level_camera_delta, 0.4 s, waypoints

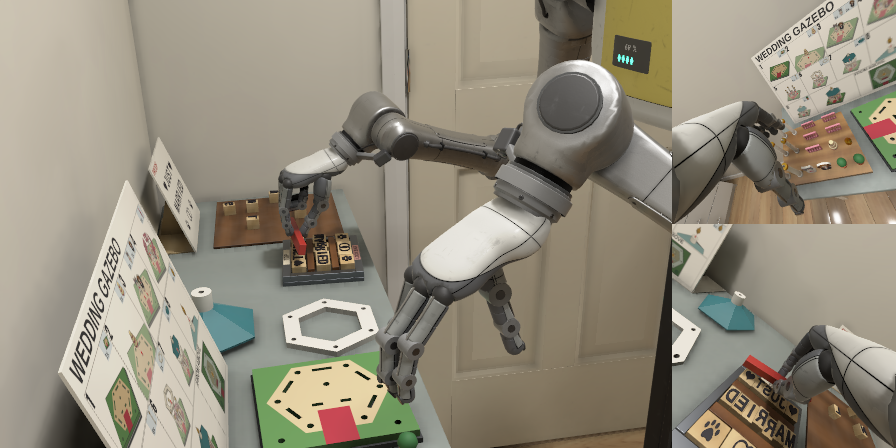R -93 520 1200, -22 97 -5, -95 -23 -21, 0, tips 17 40 134, 17 63 135, 7 48 68, -11 45 61. L 85 379 574, 0 100 0, 91 0 41, 104, tips 9 10 133, 25 -112 135, 6 -113 135, -11 -113 131. Base. Camera 596, -2 39 92, 100 5 0

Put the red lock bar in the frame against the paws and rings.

R597504513499516512500t501511496i502490497m500500500r499501499 L500500500500500500500 B500500500
